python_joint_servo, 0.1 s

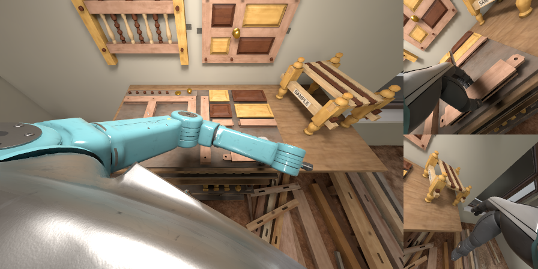R joints 73 90 -62 121 61 -58 45, 471 -423 287, 21 -2 -98, 97 -10 21, 96, tips 15 -12 123, 21 106 124, 4 106 125. L joints 59 -3 -84 86 20 -108 109, 437 -41 59, 0 0 -100, -87 -50 0, 39, tips 15 -20 124, 20 -74 125, 4 -74 125. Torso joints 382. Base. Head 30 55. Camera 107 35 568, 50 28 -82, 49 -87 0
right.servo_j([1.282, 1.571, -1.090, 2.111, 1.064, -1.004, 0.785])
right.gripper.move(0.096)
right.move_thumb(0.015, -0.012, 0.123)
right.move_index(0.021, 0.106, 0.124)
right.move_middle(0.004, 0.106, 0.125)
left.servo_j([1.034, -0.050, -1.474, 1.494, 0.343, -1.883, 1.894])
left.gripper.move(0.039)
left.move_thumb(0.015, -0.020, 0.124)
left.move_index(0.020, -0.074, 0.125)
left.move_middle(0.004, -0.074, 0.125)
torso.move(0.382)
base.move(0.000, 0.000, 0.000)
head.move(0.515, 0.961)

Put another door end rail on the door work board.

right.servo_j([1.281, 1.571, -1.091, 2.111, 1.063, -1.003, 0.786])
left.servo_j([1.146, -0.044, -1.495, 1.557, 0.473, -1.937, 1.943])
left.gripper.move(0.024)
left.move_thumb(0.018, -0.052, 0.114)
left.move_index(0.020, -0.053, 0.120)
left.move_middle(0.005, -0.062, 0.122)
